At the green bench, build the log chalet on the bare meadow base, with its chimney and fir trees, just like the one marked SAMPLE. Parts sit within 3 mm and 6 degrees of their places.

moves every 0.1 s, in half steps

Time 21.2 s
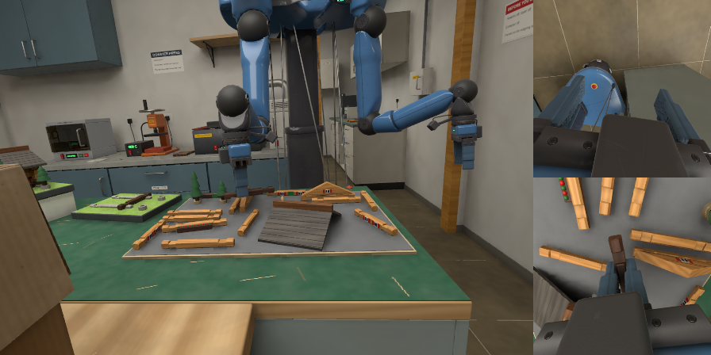C514 R479553423500600499472501596013e491518500 L657557475506600494464496407094e603521536

R396500499503474501500
R395500502501474502500
R397500505499474503500
R398500510500474500500
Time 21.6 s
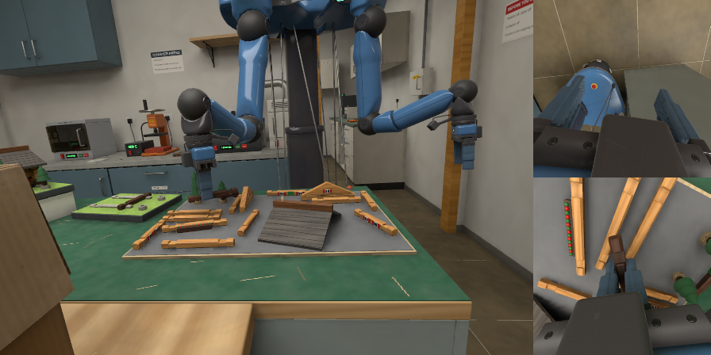C514 R456553424500600500453500588013e485516496 L657557475506600494464496407094e603521536

R397498513500474500500
R397498517499474503500
R400500520499474503500
R399500523501474502500
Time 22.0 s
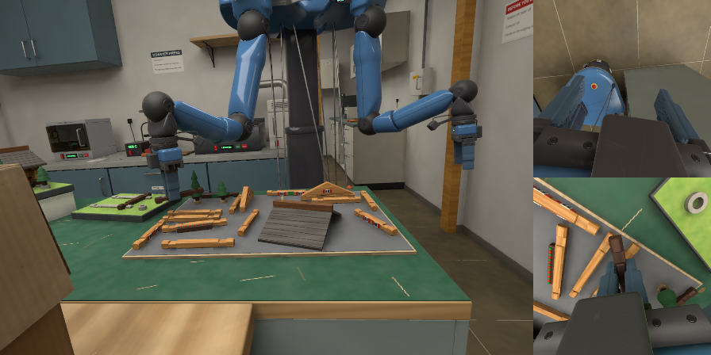C514 R433553428500600500436500577013e476514494 L657557475506600494464496407094e603521536

R401498527500474500500
R403500530500474500500
R401500534501474502500
R403498537499474503500
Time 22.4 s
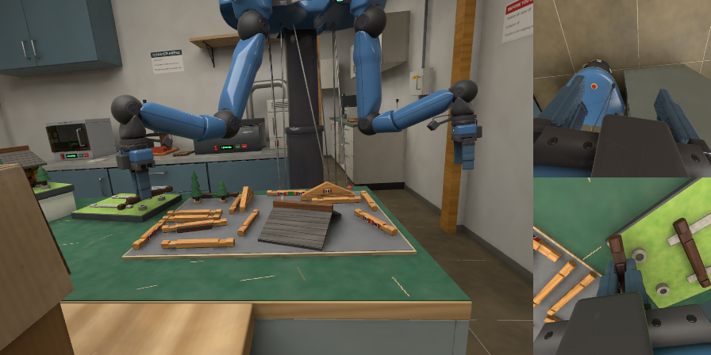C514 R411553435500600500422500563013e466510492 L657557475506600494464496407094e603521536

R405498541498474501500
R407498544500474500500
R408498546501474502500
R410502549501476502500
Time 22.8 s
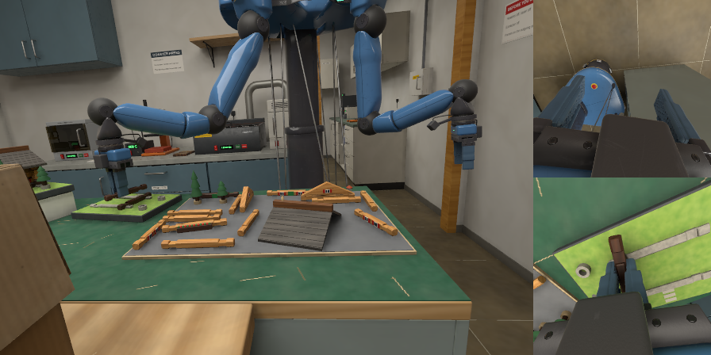C514 R390553445500600500411500546013e455506493 L657557475506600494464496407094e603521536

R413504552501476502500
R415508553499476503500
R427516546498480501500
R447522536500486500500
